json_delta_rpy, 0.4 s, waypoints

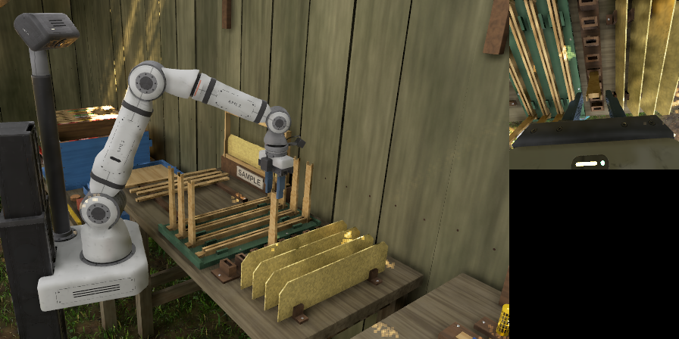R 551 -138 235, 1 0 -100, 28 -96 0, 42. Base. Camera 65 -1247 748, 33 88 -34, 94 -34 3

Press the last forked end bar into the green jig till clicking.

{"arm": {"position": {"x": 3.6, "y": 1.2, "z": -66.0}, "rotation": {"roll": -0.1, "pitch": 0.0, "yaw": 0.0}}, "base": {"forward": -0.1, "left": 0.0, "turn_left": 0.0}}
